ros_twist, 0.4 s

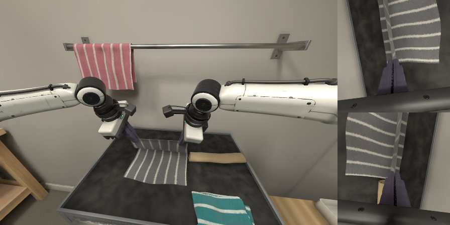R 513 62 1075, 35 23 -91, 91 13 38, 2. L 481 259 1074, 39 -12 -91, -92 -13 -37, 2. Base. Head 15 28. Camera 158 24 1399, 85 23 -47, 26 -97 0

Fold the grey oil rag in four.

right_twist: {linear: {x: -0.070, y: -0.011, z: -0.042}, angular: {x: -0.02, y: 0.16, z: 0.00}}
right_gripper: {position: 0.003}
left_twist: {linear: {x: -0.070, y: -0.012, z: -0.042}, angular: {x: -0.02, y: 0.15, z: 0.01}}
left_gripper: {position: 0.003}
cmd_vel: {linear: {x: 0.000, y: 0.000}, angular: {z: 0.000}}
head: {pan: 0.00, tilt: 0.00}
